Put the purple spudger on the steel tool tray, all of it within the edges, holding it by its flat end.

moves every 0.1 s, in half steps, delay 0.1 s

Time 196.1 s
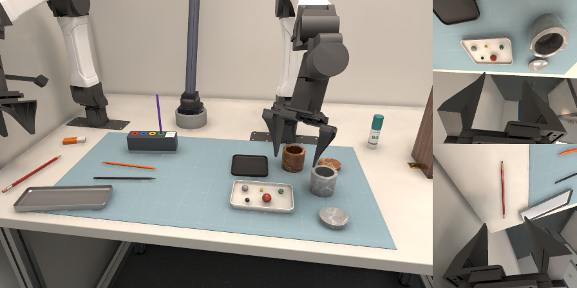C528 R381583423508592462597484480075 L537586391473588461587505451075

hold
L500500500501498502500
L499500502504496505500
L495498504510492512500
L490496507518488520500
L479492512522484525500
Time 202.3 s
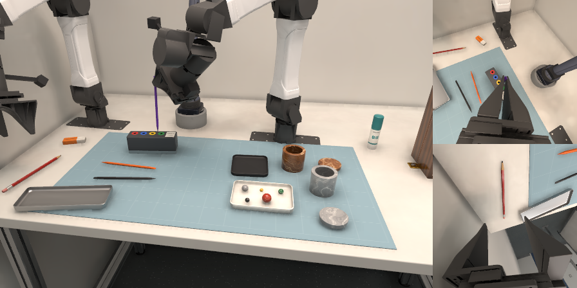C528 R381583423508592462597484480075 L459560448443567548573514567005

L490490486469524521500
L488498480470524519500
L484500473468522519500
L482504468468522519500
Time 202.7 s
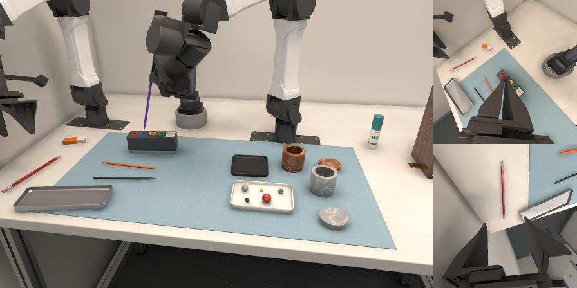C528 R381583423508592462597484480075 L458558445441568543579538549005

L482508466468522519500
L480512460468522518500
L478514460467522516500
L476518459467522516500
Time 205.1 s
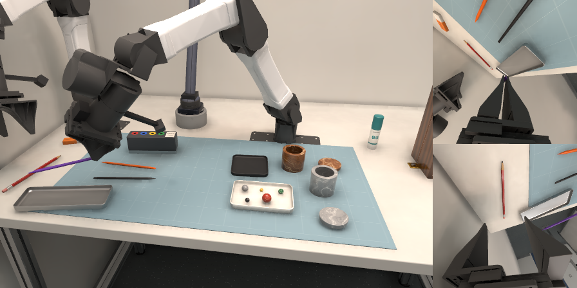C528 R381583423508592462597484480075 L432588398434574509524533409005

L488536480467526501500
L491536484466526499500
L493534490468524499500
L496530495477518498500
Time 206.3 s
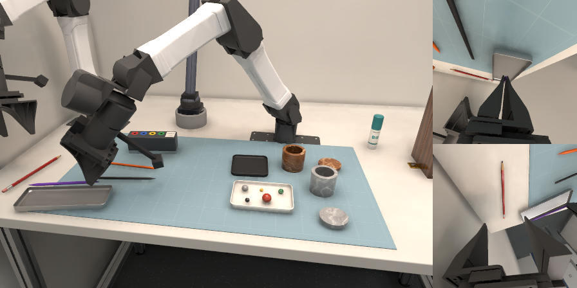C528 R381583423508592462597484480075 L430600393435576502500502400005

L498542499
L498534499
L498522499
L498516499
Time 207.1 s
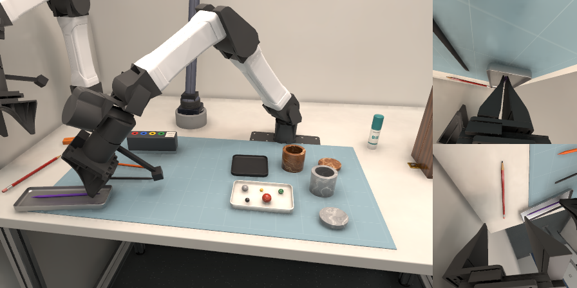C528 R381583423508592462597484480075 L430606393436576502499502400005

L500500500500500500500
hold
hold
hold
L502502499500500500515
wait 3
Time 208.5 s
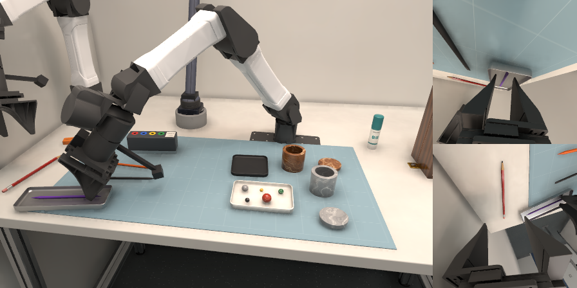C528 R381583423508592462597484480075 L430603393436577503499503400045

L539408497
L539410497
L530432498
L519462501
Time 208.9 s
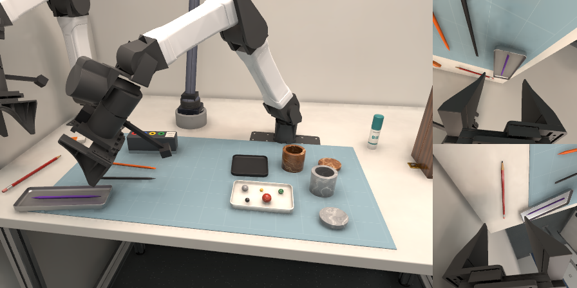C528 R381583423508592462597484480075 L437589393436577502500502400075

L511482501
hold
hold
L502490499501502502500
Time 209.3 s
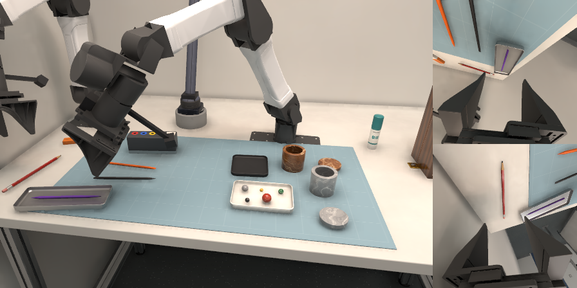C528 R381583423508592462597484480075 L439586393436577502500502400075

hold
hold
hold
hold
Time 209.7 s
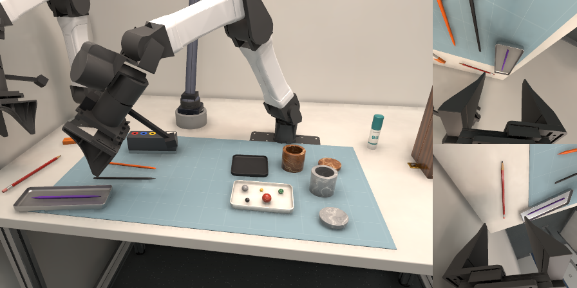C528 R381583423508592462597484480075 L439586393436577502499502400075

hold
hold
hold
hold
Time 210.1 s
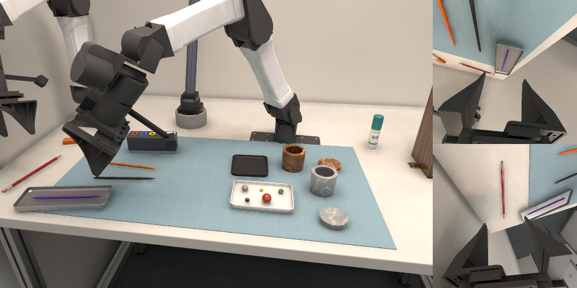C528 R381583423508592462597484480075 L439586393436577502499502400075

hold
hold
hold
hold
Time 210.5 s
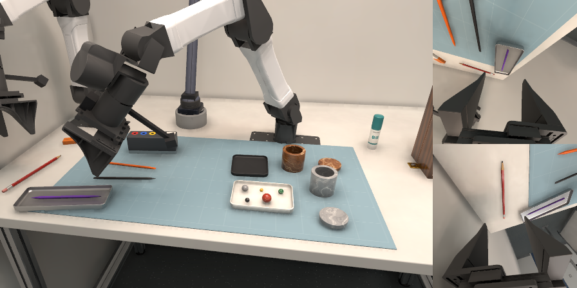C528 R381583423508592462597484480075 L439586393436577502499502400075

done
